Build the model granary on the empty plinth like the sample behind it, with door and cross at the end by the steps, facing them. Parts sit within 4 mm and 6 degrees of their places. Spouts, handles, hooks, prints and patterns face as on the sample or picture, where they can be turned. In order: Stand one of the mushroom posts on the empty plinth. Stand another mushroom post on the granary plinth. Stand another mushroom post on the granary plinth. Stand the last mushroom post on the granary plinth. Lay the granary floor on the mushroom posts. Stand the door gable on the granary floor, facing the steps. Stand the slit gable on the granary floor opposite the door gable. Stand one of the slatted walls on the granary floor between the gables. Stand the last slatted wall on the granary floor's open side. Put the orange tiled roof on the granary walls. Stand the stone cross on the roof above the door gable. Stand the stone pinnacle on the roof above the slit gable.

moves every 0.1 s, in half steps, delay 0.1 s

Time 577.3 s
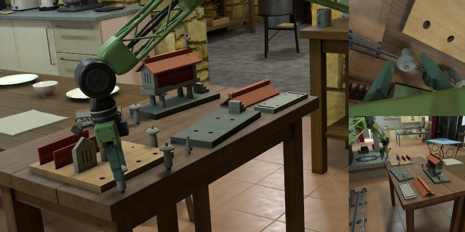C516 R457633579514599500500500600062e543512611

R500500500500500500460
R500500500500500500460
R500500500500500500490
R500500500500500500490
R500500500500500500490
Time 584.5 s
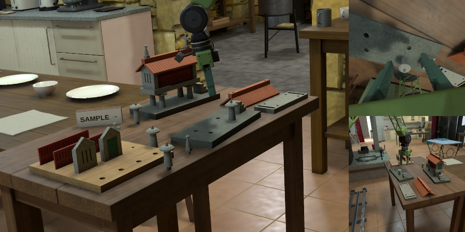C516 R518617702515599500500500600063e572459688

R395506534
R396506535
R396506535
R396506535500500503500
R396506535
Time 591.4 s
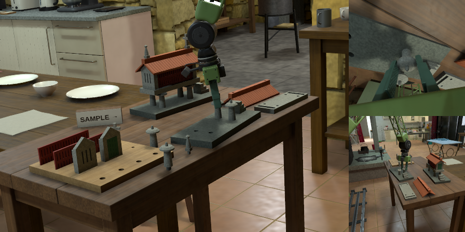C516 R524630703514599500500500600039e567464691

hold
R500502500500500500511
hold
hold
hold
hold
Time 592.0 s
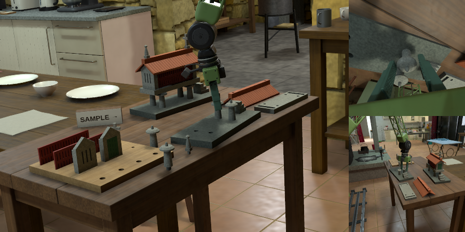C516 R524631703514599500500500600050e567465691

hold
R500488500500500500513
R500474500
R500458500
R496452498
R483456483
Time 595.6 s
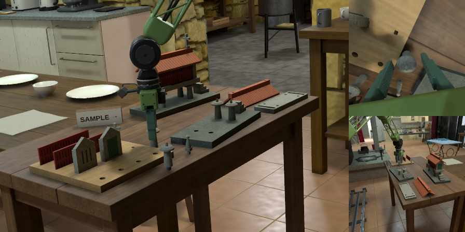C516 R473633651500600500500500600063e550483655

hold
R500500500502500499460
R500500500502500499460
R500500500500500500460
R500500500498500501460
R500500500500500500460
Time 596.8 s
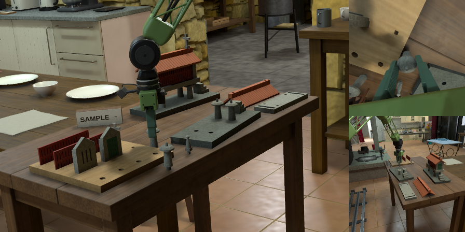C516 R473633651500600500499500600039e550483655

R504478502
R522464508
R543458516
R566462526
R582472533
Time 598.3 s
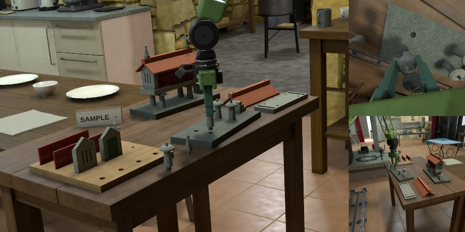C516 R516626667500600500499500600039e568460666

hold
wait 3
R500502500
R500506500
R500510500497500500500
R500510500
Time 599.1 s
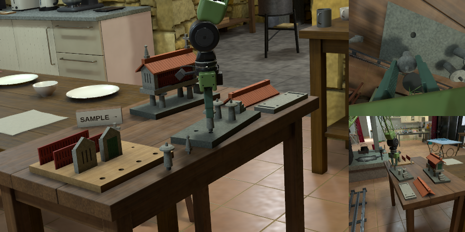C516 R516627667500600500499500600039e568461666

R500510500
R500510500
R500512500
R500510500
hold
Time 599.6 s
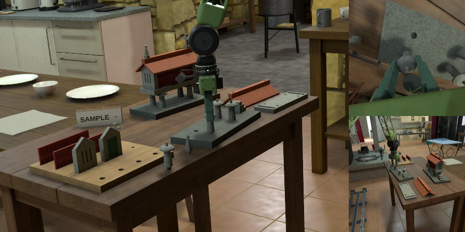C516 R516630667500600499499501600039e566463666

R500502500
hold
hold
R500502500500500500511
hold
hold
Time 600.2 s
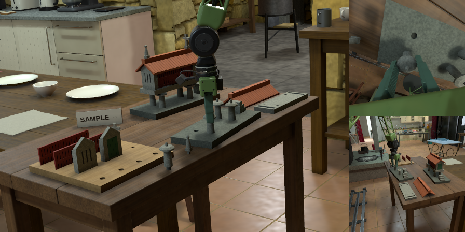C516 R516631667500600499500501600041e565463666

hold
hold
hold
R500488500500500500513
R500474500
R500456500
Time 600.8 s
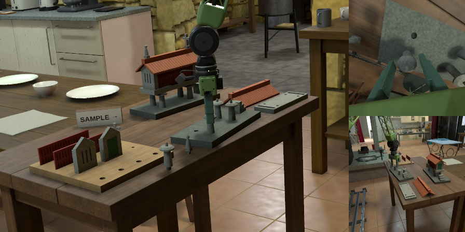C516 R516629667500600499500501600059e566463666

R496448495
R488452476
R474468454
R459482430
R453490416
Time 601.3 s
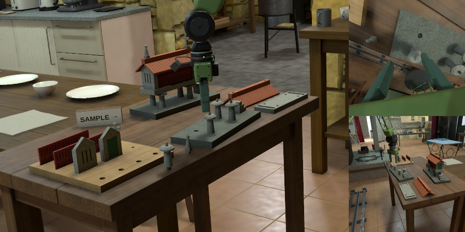C516 R512618660500600499500501600063e572456662

R450498409
R450502409501500502500
R448504410
R448506410
R449506412
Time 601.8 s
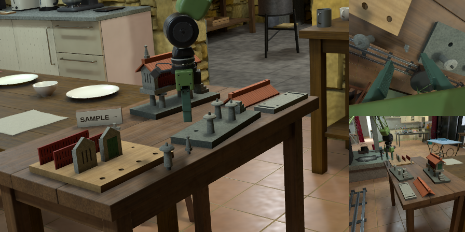C516 R498618635500600500500500600063e568462646

R451506411
R453506416500500500500
R459506427
R470504449
R483502470
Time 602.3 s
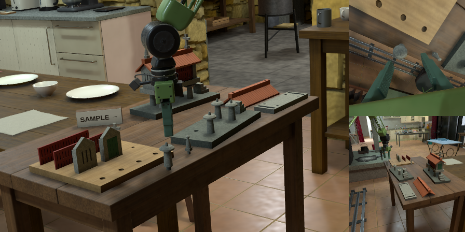C516 R486620613500600501500499600063e562471632

R493500485
hold
hold
hold
R498514501
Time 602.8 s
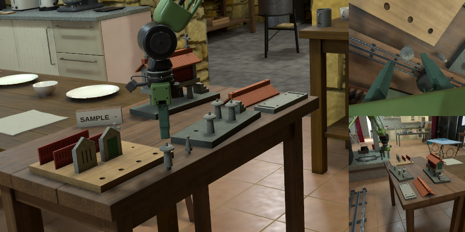C516 R484620611500600500500500600063e561472630

R500530503
R500548500
R500556500
R500550500
R500532500
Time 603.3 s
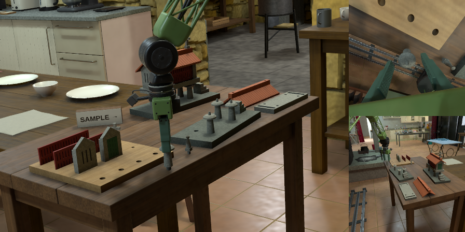C516 R484631611500600500500500600063e557478629

R500512500
hold
R500500500
hold
R500500500500500500460
R500500500500500500460
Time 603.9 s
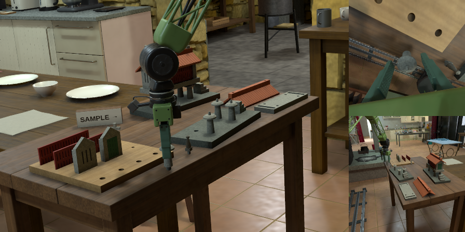C516 R484633611500600500500500600063e556481628

R500500500500500500460
R500500500500500500460
R500500500500500500461
hold
hold
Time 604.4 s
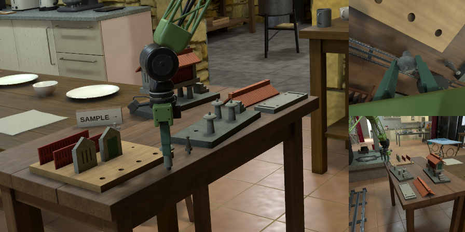C516 R484633611500600500500500600039e556481628

hold
hold
hold
R500488500
R501472502
R505450512
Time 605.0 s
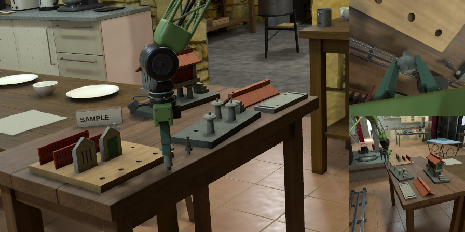C516 R484632611500600500500500600038e556480628

R508434525
R517430551
R526442575
R529460591
R531476596
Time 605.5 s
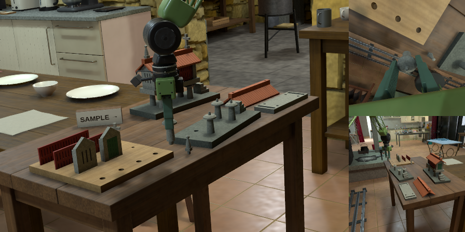C516 R488616624500600500500500600038e565465640

R532490601
R534496602
R534504602
R532508601
R531514599
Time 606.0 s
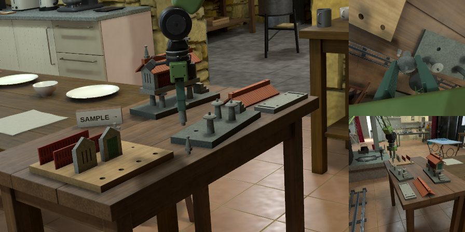C516 R497614649500600500500500600038e568460654

R531522596
R528536583
R523546564
R512544537
R503530513
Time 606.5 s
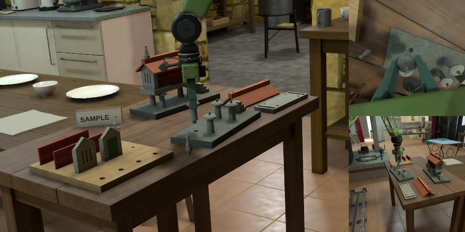C516 R505623674500600500500500600038e566463670

R500516500
hold
hold
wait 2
R500502500
R501506502
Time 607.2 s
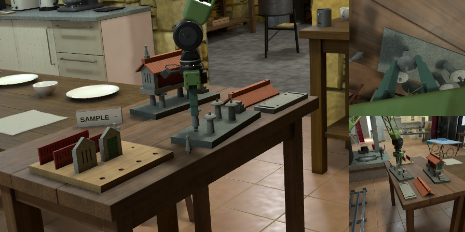C516 R505626674500600500500500600038e564464670

R501508502
R500510500
R500510500
R500510500
R500510500
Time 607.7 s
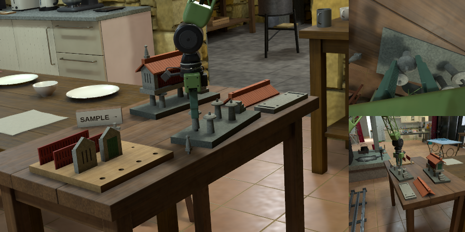C516 R505629674500600500500500600038e563466671

R500510500
R500506500
hold
hold
R500502500500500500512
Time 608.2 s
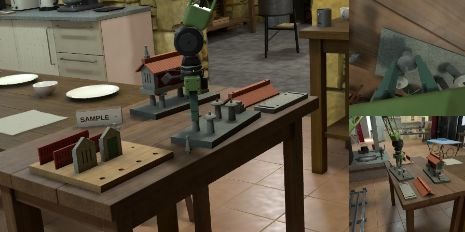C516 R505631674500600500500500600038e562467671

hold
hold
hold
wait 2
R500490500
R500480500
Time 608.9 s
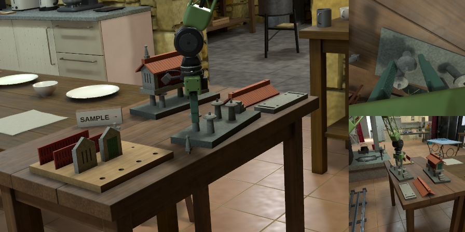C516 R505631674500600500500500600051e562467671

R500470500
R500466500
R500456500
R500450500
R500458500
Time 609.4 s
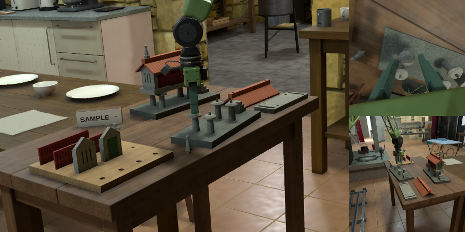C516 R505623674500600500500500600051e567462670

R500472500
R500488500
hold
hold
hold
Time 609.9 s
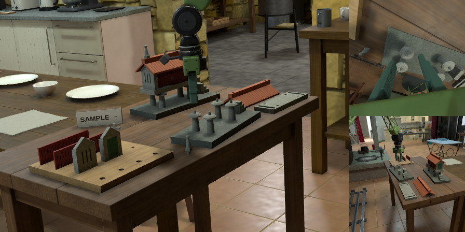C516 R505616674500600500500500600051e571458670

B498498495
B492492481
B485484463
B481478451
B481477450
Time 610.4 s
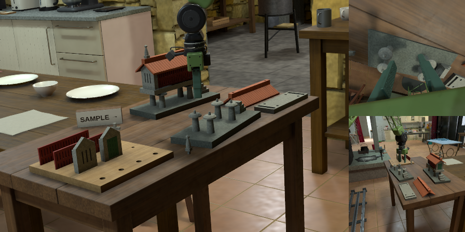C516 R510616694500600500507500600051e574458681

B485481459
B492488476
hold
hold
hold
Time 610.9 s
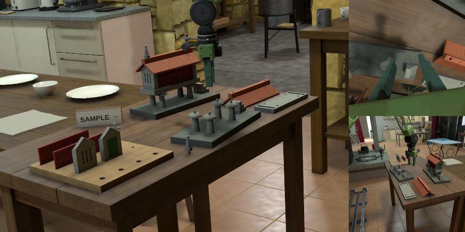C516 R520616722500600500517500598051e584458707

hold
hold
hold
R511498504500496500540
R526496509502492499540
R548500520505482496540
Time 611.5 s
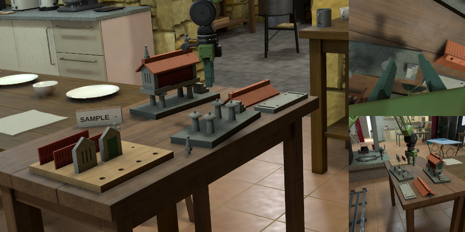C516 R520616721500600500516500599054e584457706

R566508528505470493534
R577514532506464492500
R578516531506464492500
R578518531505464491500
R578518534505464491500
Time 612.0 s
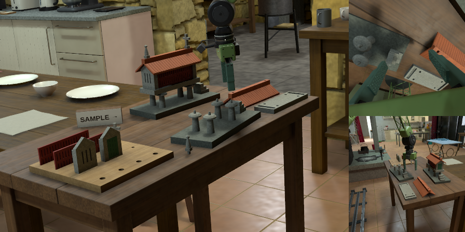C516 R538618729505600506489495599099e589454710

R577520532507464489500
R578520531505464488500
R577520532504466489500
R578520531503466487500
R577522529503466487500
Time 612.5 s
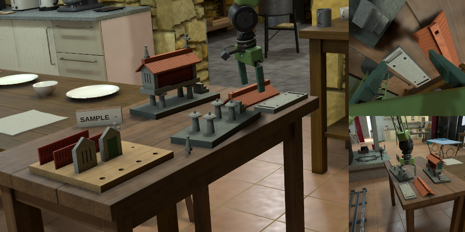C516 R559624738511599513456493589099e591453716

R575524531503464487500
R575524531503466487500
R569526529503470487500
R548524520502478490500
R529520512502488493500
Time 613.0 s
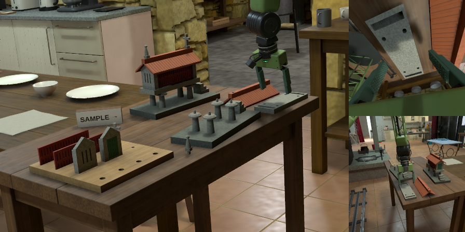C516 R581631746517597519428499569099e591457725

R515510506500494497500
R504504502
hold
hold
hold
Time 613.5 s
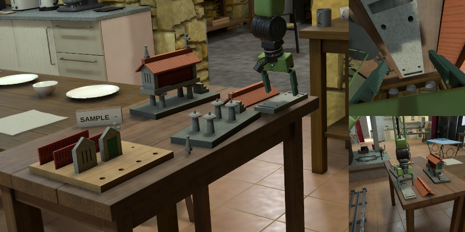C516 R583633748518596520425500566099e590458727

hold
R500508500
R500518500
R500530500
R499536498
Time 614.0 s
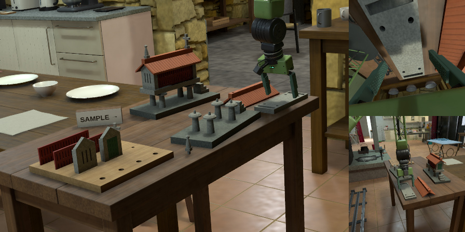C516 R583636748518596520425500566099e589460727

R499530498
R500522500
hold
hold
hold
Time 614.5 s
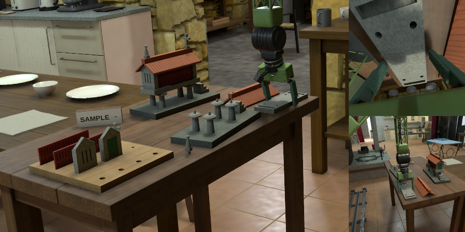C516 R583642747518596520425500566099e584466729

hold
R500500500500500500460
R500500500500500500460
R500500500500500500460
R500500500500500500460
R500500500500500500490
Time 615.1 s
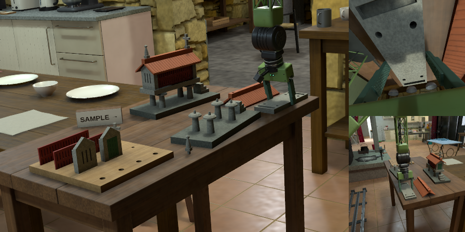C516 R583642747518596520425500566081e584466729

R500500500500500500490
R500500500500500500490
hold
hold
hold
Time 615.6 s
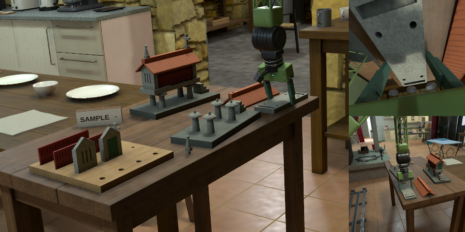C516 R583641747518596521425500566080e584466729

hold
R500488500
R499472498
R495446494
R487422488502498499500
